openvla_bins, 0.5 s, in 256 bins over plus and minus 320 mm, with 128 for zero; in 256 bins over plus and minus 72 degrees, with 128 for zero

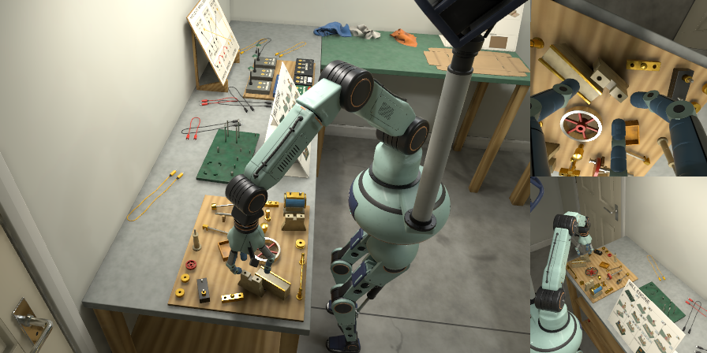R -51 234 1089, -4 77 64, -96 -20 19, 56, tips 0 -58 146, 21 12 147, -21 12 147. Base. Camera 1853, 3 -76 -65

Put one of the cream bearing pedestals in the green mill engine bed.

129 129 128 127 146 143 99 128 128 128 128 128 128 128 128 128 128 128 128
